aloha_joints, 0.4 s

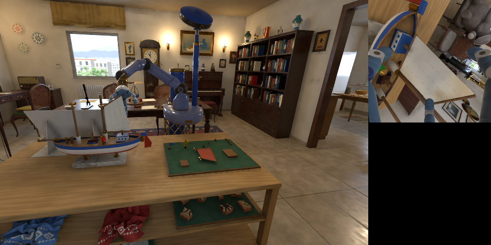R joints 103 53 70 93 -5 34 -57, 512 -396 293, 78 12 -62, 63 0 78, 127, tips 0 -71 147, 62 36 147, -62 35 147. Torso joints 576. Base. Camera 1489 -243 507, -93 18 -31, 18 98 2
[1.796, 0.927, 1.221, 1.626, -0.089, 0.592, -0.988, 0.89, 0.000, -0.071, 0.147, 0.062, 0.036, 0.147, -0.062, 0.035, 0.147, 0.576, 0.000, 0.000, 0.000]

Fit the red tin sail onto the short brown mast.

[1.597, 0.708, 1.072, 1.715, -0.136, 0.758, -0.792, 0.87, 0.000, -0.069, 0.147, 0.060, 0.034, 0.147, -0.060, 0.034, 0.146, 0.576, 0.000, 0.000, 0.000]
